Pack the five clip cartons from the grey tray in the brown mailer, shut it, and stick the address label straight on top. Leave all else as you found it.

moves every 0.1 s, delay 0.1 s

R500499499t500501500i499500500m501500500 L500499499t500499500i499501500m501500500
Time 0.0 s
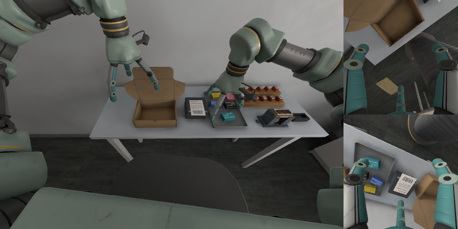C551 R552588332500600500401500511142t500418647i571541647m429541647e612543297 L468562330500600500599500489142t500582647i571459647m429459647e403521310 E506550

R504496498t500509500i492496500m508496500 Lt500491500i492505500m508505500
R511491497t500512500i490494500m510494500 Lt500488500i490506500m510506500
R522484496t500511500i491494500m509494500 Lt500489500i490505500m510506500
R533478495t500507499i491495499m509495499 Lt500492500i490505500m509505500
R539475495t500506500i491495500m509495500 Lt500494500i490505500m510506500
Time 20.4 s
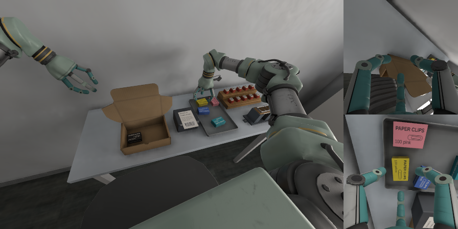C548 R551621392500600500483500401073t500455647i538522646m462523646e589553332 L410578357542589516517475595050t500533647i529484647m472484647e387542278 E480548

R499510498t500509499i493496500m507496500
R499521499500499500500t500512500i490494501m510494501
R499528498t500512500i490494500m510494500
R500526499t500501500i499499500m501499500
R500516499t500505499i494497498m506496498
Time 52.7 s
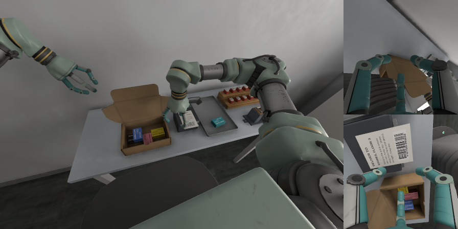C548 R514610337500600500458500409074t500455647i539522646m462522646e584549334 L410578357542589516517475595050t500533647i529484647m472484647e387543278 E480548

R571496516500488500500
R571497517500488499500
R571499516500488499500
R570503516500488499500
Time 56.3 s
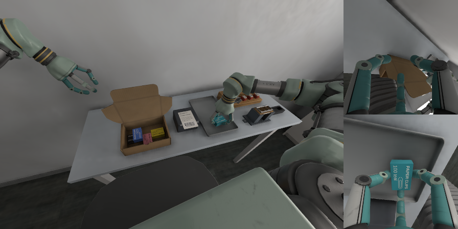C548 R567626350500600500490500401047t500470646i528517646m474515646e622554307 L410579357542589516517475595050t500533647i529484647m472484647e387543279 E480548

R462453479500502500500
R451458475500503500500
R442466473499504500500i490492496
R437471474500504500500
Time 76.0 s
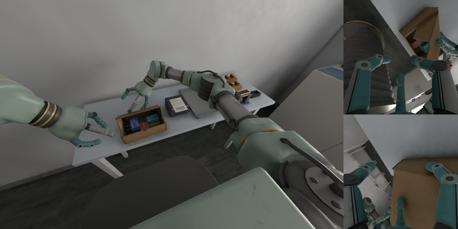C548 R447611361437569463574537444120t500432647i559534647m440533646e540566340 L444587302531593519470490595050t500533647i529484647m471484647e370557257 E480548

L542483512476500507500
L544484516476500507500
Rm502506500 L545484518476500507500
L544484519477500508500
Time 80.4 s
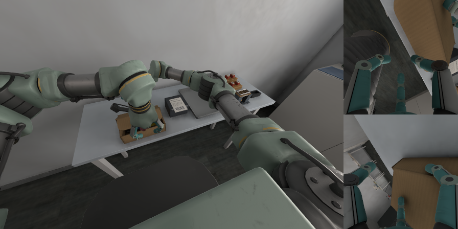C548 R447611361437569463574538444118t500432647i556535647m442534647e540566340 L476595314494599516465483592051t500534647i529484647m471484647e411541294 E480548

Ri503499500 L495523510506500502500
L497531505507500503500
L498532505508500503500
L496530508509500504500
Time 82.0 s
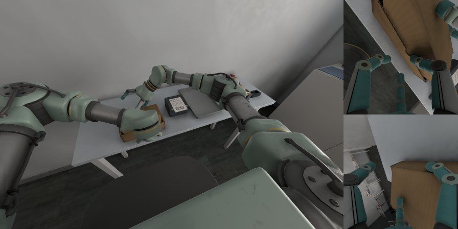C548 R448611359430569483569560459120t500432647i559534646m440531647e554569340 L472621323483588544469453583050t500533647i529484647m471484647e415548297 E480548

R501505493514500505500m502504500 L504492485499500499500e505486501
R501506493513501505500m502505500 L501485479497500498500t500503500e495486497
R501505494513501505500i500502501 L493477477494500498500t500498499
R501506495512501504500i500501501m503505500 L478471484492500497500t500496499
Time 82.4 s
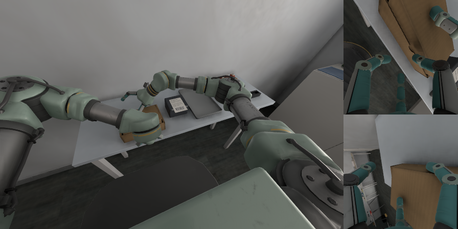C548 R448612358426567492565569467120t500432647i559535646m440532647e558570339 L473619319484589543468455583053t500537648i529484647m471484647e417545297 E480548

R501505496511500504500i499501501m503505500 L463467495490500496500
R500505496510500503500m504506500 L451469508489500496500
R500505497509500503500 L445474518488500496500t500499500
R500505497507500502500i498501500 L443477524489500496500
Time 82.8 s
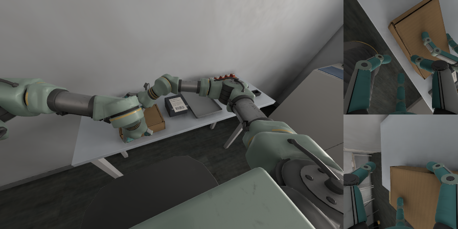C548 R449613357423564500562575476122t500432647i560535647m440533646e562571339 L462608318488594532467465588051t500534647i529484647m471484647e404539290 E480548

Ri497500500m504505500 L443479527489500496500
L445480530489500496500
Rm505505500 L448482535489500496500
R500502500500501499500 L454486540490500496500
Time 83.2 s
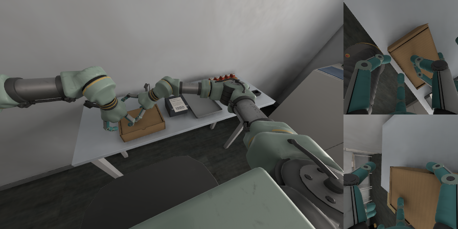C548 R449613357422562503560577479121t500432647i559534646m440534646e563572338 L442601328493598518465480592050t500533647i529484647m471484647e388536278 E480548

L462490543490500496500
L472494540492500497500
R501502499 L482496533494500498500
Rm506504501 L491498520
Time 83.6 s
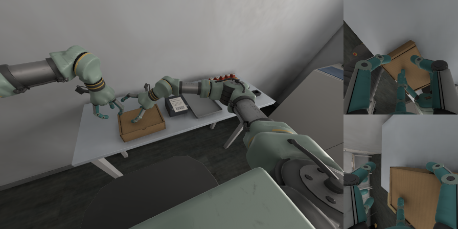C548 R449613357422563503561576478121t500432647i559534646m440534646e563572338 L431599341497600508464492593050t500533647i529484647m471484647e391535280 E480548

L496499509
L499499502500500500500
Ri497500501m506504501
hold
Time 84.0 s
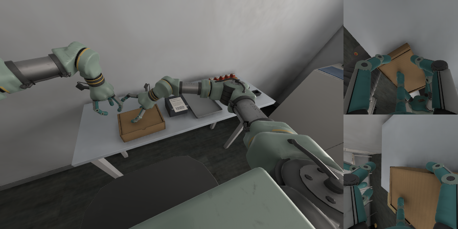C548 R449613356422563503561577478121t500432647i559534647m440534647e563572338 L430599344497600507464493593050t500533647i529484647m471484647e392535281 E480548

Rm506504501
R501500500t500506500i493497500m508498500
R504494501t500512500i489495500m511495500
R507487502501500500500i489495500m511494500
R512480500502501501500t500507500i489494500m510494500
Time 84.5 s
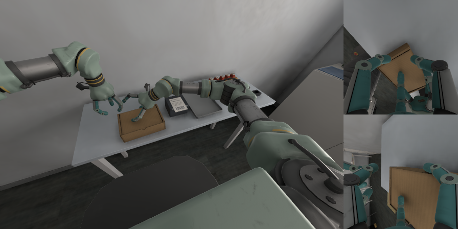C548 R450612357422563503561576479101t500442647i551529647m450530647e564571338 L430599344497600507464493593050t500533647i529484647m471484647e392535281 E480548

R518478498502501502500t500504500i490494500m510493500
R525479493502502504500t500504500i490494500m510494500
R531482489503502505500t500506500i490494500m510494500
R535487484503502507500t500508500i490494500m510494500
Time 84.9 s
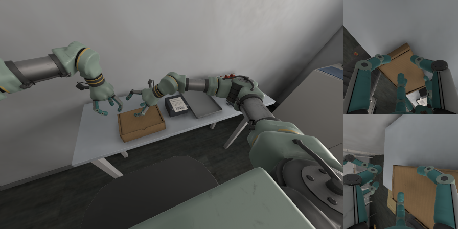C548 R455606356421561505559578479082t500447647i540523647m460523647e569569338 L430599344497600507464493593050t500533647i529484647m471484647e392535281 E480548

R538492481504502507500t500509500i490494500m510494500
R540496479504503508500t500512500i489494500m511494500
R540497478504503508500t500512500i494497500m505497500
R540499478504503508500t500512500i495498500m505497500
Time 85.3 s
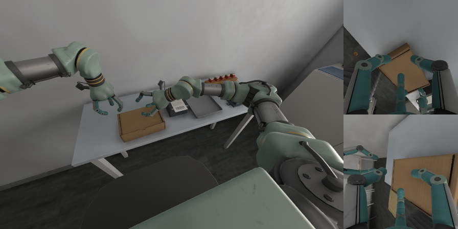C548 R468603351416554510551584481055t500459647i528516647m472516647e584571333 L430599344497600507464493593050t500533647i529484647m471484647e392535281 E480548

R540500479504503508500t500503500i498499500m502499500
R541501481504503508500t500503499i492495498m508495498
R542501482504503509500t500505500i498499500m502499500
R542503484504503509500t500505499i497498499m504498499e544500465
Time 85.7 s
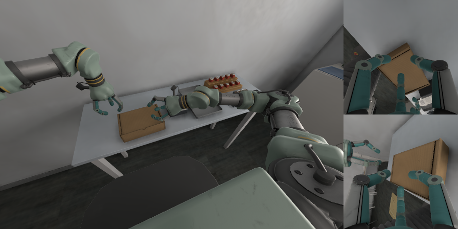C548 R483604344412544516541590484039t500468646i522513646m478513646e604575321 L430599344497600507464493593050t500533647i529484647m471484647e392535281 E480548

R543504486505503509500t500501501i502501501m498501501
R543506490505503508500t500502500
R543507493505503508500
R543508496504503509500
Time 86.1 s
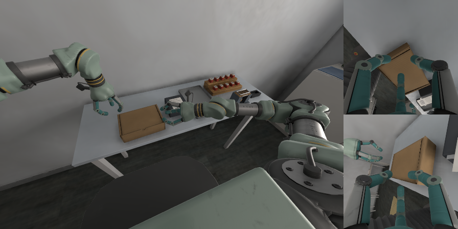C548 R497606341409534522532594487039t500471646i524514647m476514647e617574308 L430599344497600507464493593050t500533647i529484647m471484647e392536281 E480548

R542510498505503509500
R542512500505503509500
R541512503505504509500
R540513506504503509500
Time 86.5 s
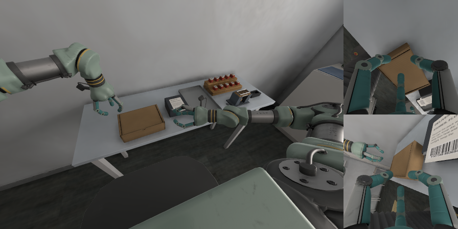C548 R509609342407525526523597491039t500472646i524514647m476514647e624570301 L430599344497600507464493593050t500533647i529484647m471484647e392536282 E480548

R538514509504503508500
R535515512504502507500
R529515514504502507500
R519515518503502506500
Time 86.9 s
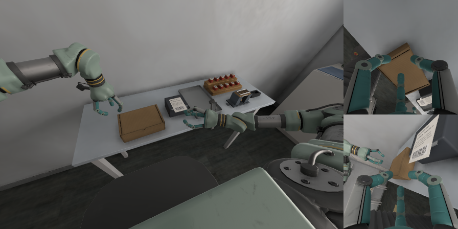C548 R523614346406514531513599495039t500472646i524514647m476514647e628567296 L430599344497600507464493593050t500533647i529484647m471484647e392536282 E480548

R509515520502502504500
R500512520
R496509518501501501500
R493507515
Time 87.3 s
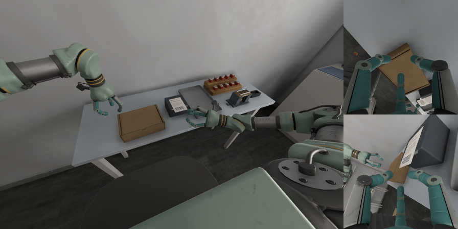C548 R525619353406510532509600497039t500472646i524514647m476514647e625571299 L430599344497600507464493593050t500533647i529484647m471484647e392536281 E480548

R493504512
R495502507
hold
hold
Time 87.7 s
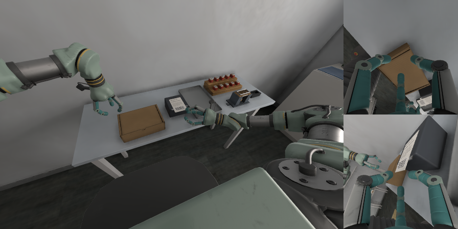C548 R524621356406509532509600497039t500472646i524514647m476514647e623573301 L430599344497600507464493593050t500533647i529484647m471484647e392536281 E480548

hold
R497499502t500504500i495497500m505497500
R495499504
R494498507t500504500i495497500m505497500
R494497507t500504500i495497500m505497500
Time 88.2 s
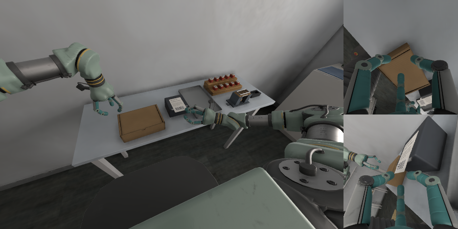C548 R523621357406509532509600497031t500476646i520512647m480511647e623573302 L430599344497600507464493593050t500533647i529484647m471484647e392536281 E480548

R495497507t500504500i495497500m505497500
R495497506t500504501i495497500m505497500
R495497505t500504501i495497500m505497500
R495497504t500505500i495497500m505497500
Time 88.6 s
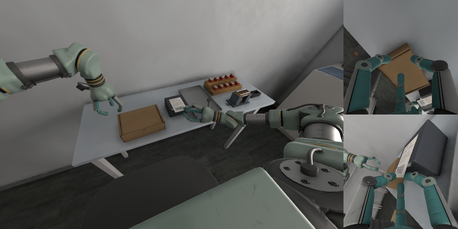C548 R521620360406509532509600497019t500480647i514508647m485508647e621574304 L430599344497600507464493593050t500533647i529484647m471484647e392536281 E480548

R496497503t500506500i495497500m505497500
R497497503t500506499i495497499m505497499
R497497502t500506500i495497500m506497500
R497498502t500505500i495497500m505497500
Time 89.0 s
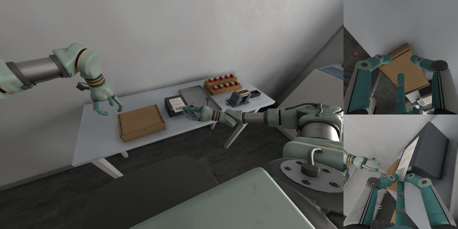C548 R520620361406509532509600497004t500488647i508505647m492504647e620574305 L430599344497600507464493593050t500533647i529484647m471484647e392535281 E480548

Rt500505500i496497500m505498500
R498497500t500502498i496498497m504498497
R498488499t500506496i492495494m509495494
R496476498t500510494i487492490m514492490
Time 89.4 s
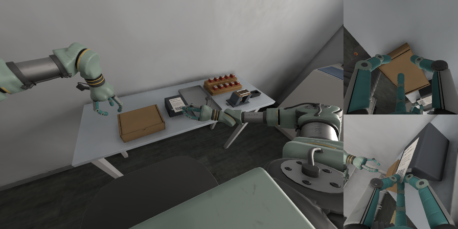C548 R519619362406509532509600497000t500490646i506504647m494503647e620574305 L430599344497600507464493593050t500533647i529484647m471484647e392536281 E480548

R489464494499499498500i486492491
R478457489498499496500t500510495m514492491
R463457483496498493500
R452461479494498491500
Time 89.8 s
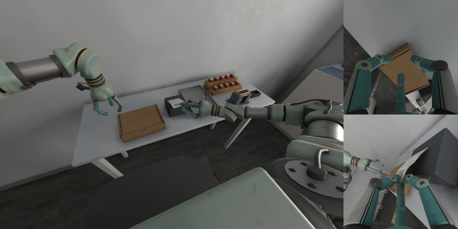C548 R514607360406513531512599495000t500491646i506503646m494503646e621568305 L430599344497600507464493593050t500533647i529484647m471484647e392536281 E480548

R443469476493497489500
R439477474493497489500
R436485473493497489500e464511535
R436491472493497489500e455512539
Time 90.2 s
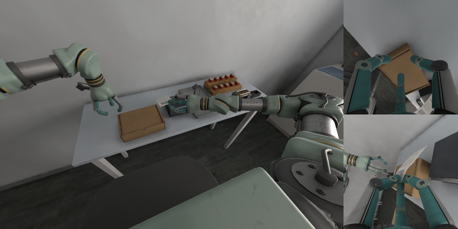C548 R495599352407527527524596488000t500491646i506503646m494503646e614569313 L430599344497600507464493593050t500533647i529484647m471484647e392536281 E480548

R435495472493497489500
R436498473493497489500
R443506475494498491500
R454515479495499492500
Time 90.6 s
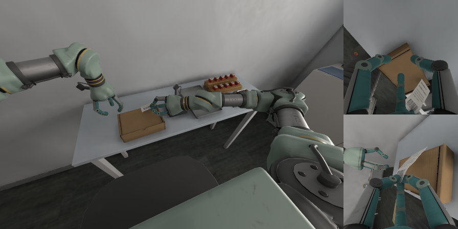C548 R477599344410538521535592482000t500491646i506503646m494503646e602571323 L430599344497600507464493593050t500533647i529484647m471484647e392535281 E480548

R472524485e468516513
R487527490e483516504
R498526493499500499500e495517497
R502523493e500517495
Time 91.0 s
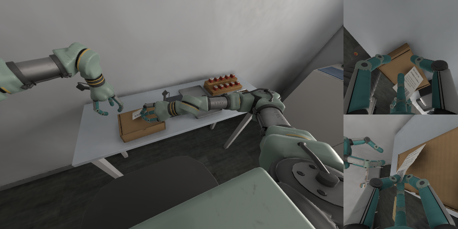C548 R468608340412544519540589479000t500491646i506503646m494503646e589578329 L430599344497600507464493593050t500533647i529484647m471484647e392535281 E480548

R502514494
hold
hold
hold
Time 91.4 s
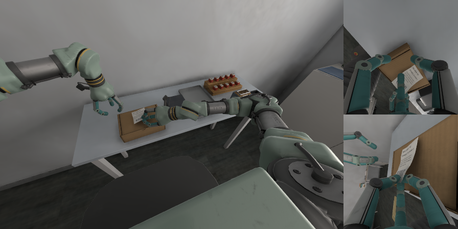C548 R468611338412544519540589478000t500491646i506503646m494503646e590581327 L430599344497600507464493593050t500533647i529484647m471484647e392535281 E480548

R500502498499502503500 L510502505501500500500t500497500i497501500m503501500
R500506497498504507500e503530486 L522506513503500501500t500494498i494504498m507503498
R500509496497505509500e504541480 L538512523505500502500t500497500i498501500m502501500
R501508496497506509500e504541478 L548516530506499502500t500495499i494504498m507504498
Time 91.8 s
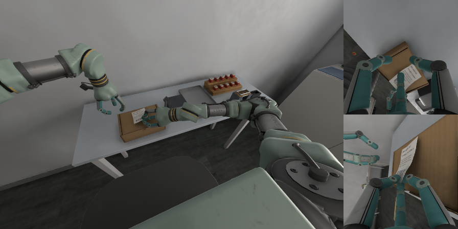C548 R468612338411541521536590476000t500491646i506503646m494503646e590584326 L434601347497600508465491593042t500529646i525486646m475486646e394536283 E480548

Re502527485 L553520533506499502500t500501501i501499501m499499501
R501502498 L550524532506499502500
L537529523
R499499499500500501500 L522531513503500501500
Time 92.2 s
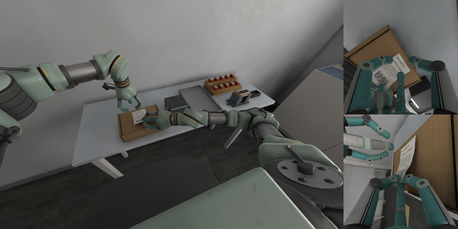C548 R468614338410536524529592473000t500491646i506503646m494503646e591595320 L451609358494599515464484592043t500529647i525485646m475485647e411543294 E480548

L509527505
L502519501
L500510499501500500500
R500499498
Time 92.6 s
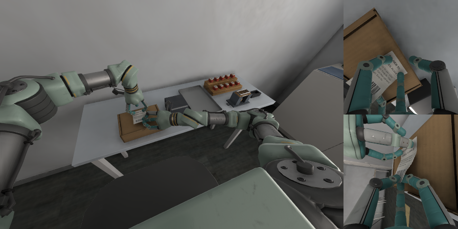C548 R468614338409535524528592473000t500491646i506503646m495503646e591595320 L454616360494599516464483592043t500530647i526485646m475485646e414547296 E480548

hold
Lm498500500
hold
Lm498500501
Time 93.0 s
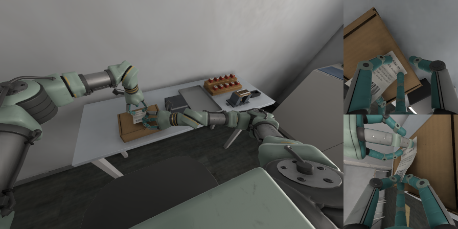C548 R468614338409535524528592473000t500491646i506503646m495503646e591596320 L454616360494598516464483592043t500530647i526485646m475485646e414548296 E480548

Rt500505498i493496496m507496496
Rt500501500i499500500m501500500 Lm498500501
Rt500499500i501501500m499501500 Li501499501
Rt500497500i502501500m498501500 Lm497499501
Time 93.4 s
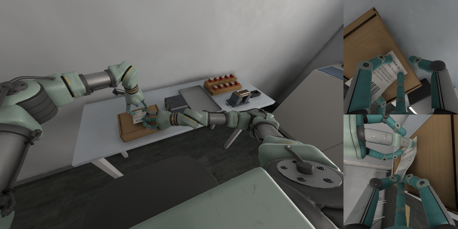C548 R468614338409535523528592473001t500490647i507504647m493504647e591595320 L454616360494598516464483592043t500530647i526485646m475485646e414548297 E480548

Rt500496499i503502499m497501499
Rt500492500i509505500m492504500
Ri511506500m492505500 Lm497499502
Ri511506500 Li502499502
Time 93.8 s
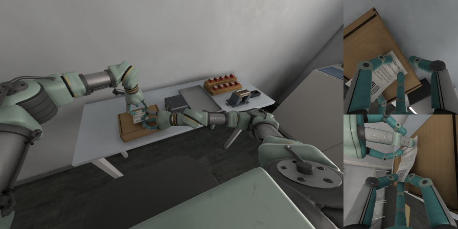C548 R468614338409535523528592473015t500483646i513508646m487507647e591596320 L454616361494598516464483592043t500530647i525485646m474486646e414548297 E480548

Ri509504500 Lm497499502
Rm498501500
Ri506502501 Lm497498501
Li503499501
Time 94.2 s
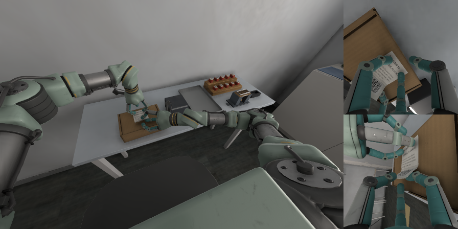C548 R467614338409535523528592473022t500481647i517510645m484509647e591596320 L454616361494598516464483592043t500530647i524485647m474486647e414548297 E480548

R501499500e500502499 Li504499501m497497501
R501498500i504502502e499504498
Ri502502502e498506497
R499497499i500502502 Li504500501m496497501
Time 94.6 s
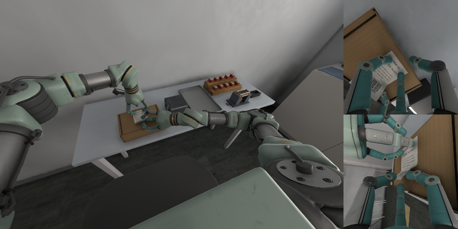C548 R468614338409535523528592473025t500481647i521510647m484509647e591596320 L454616361494598516464483592043t500530647i525485646m475486647e414548297 E480548

R502497495500498500500e502503497
R508496487500495500500i498501501e509499495
R515497480500492499500i497498499e517497491
R521498475501490499500i497498499 Li505500502
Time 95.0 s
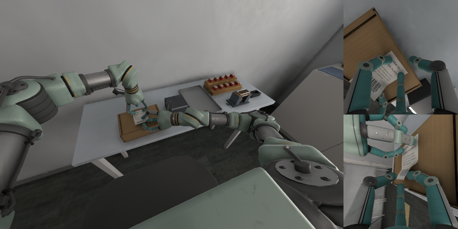C548 R470613335408535520530592474024t500481647i519512648m484509647e594597318 L454616361494598516464483592043t500530647i525485646m474486646e414547297 E480548

R524506474501489498500i497498499 Lm496496502
R526518477502491496500
R524529484503492494500
R518538492503494493500i500503500
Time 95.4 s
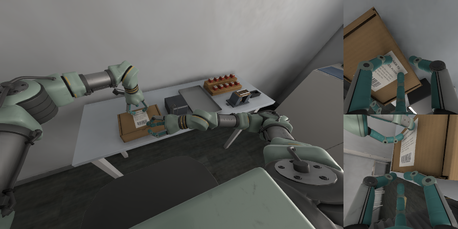C548 R477616328408537511534591479020t500481647i515507646m483509647e600593315 L454616361494598516464483592044t500530647i526485647m474485647e414548297 E480548

R510535500503495494500 Li505500501
R502527506502496495500
R498517507
R497508505501499498500 Lm496497501
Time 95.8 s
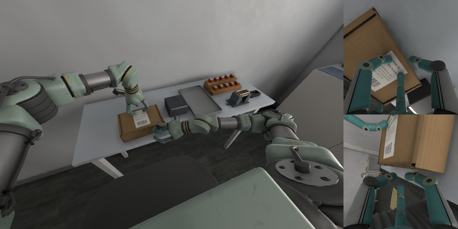C548 R481628328410543507542589484022t500481647i516509646m483509647e602591315 L454616361494598516464483592044t500530647i526485647m474485647e414548297 E480548

hold
R498499500
hold
hold
hold
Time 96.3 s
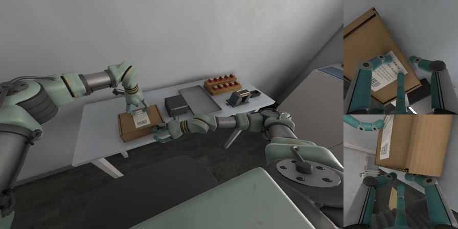C548 R480629329410544507542589484021t500481647i515510646m483509647e601591316 L454616361494598516464483592044t500530647i527486647m474485646e414548297 E480548

Ri502499501 L502503491500499500500
L505503485i503499501
L509503478500498500500
L510503475499498500500i502496502
